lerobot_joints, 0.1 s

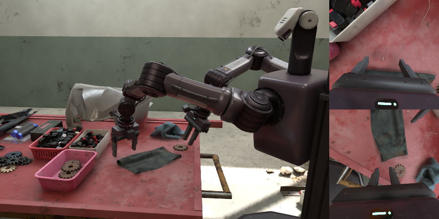R joints 109 -1 -100 101 -66 -4 108, 419 146 82, 29 24 -92, 95 -12 27, 28. L joints -63 136 43 80 -59 18 128, 592 356 33, 15 1 -99, 4 -100 0, 88. Torso joints 363. Camera -409 958 587, 74 -61 -30, -64 -77 0
{"right_j1.pos": 108.8, "right_j2.pos": -0.5, "right_j3.pos": -100.2, "right_j4.pos": 100.9, "right_j5.pos": -66.0, "right_j6.pos": -3.8, "right_j7.pos": 107.6, "right_grip.pos": 25, "left_j1.pos": -62.6, "left_j2.pos": 136.3, "left_j3.pos": 43.4, "left_j4.pos": 79.8, "left_j5.pos": -59.1, "left_j6.pos": 18.1, "left_j7.pos": 127.8, "left_grip.pos": 80, "t1.pos": 363.3}

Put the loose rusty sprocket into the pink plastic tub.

{"right_j1.pos": 109.7, "right_j2.pos": 5.0, "right_j3.pos": -98.2, "right_j4.pos": 105.2, "right_j5.pos": -67.2, "right_j6.pos": -1.4, "right_j7.pos": 107.1, "right_grip.pos": 25, "left_j1.pos": -59.6, "left_j2.pos": 135.0, "left_j3.pos": 43.5, "left_j4.pos": 83.2, "left_j5.pos": -59.4, "left_j6.pos": 18.0, "left_j7.pos": 125.6, "left_grip.pos": 80, "t1.pos": 363.3}
